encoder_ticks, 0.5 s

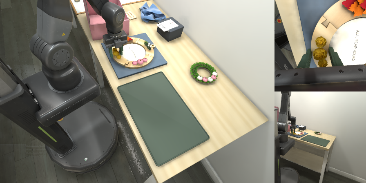R joints -9 27 125 0 28 -65, 343 -20 39, 0 0 -100, 97 -26 0, 44. Torso joints 460. Base. Camera -19 -568 665, 40 39 -83, 77 -64 6
1941,2360,3470,2044,2364,1303,44,460,0,0,2048

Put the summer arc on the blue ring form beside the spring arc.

1942,2379,3472,2044,2343,1302,35,460,0,0,2048
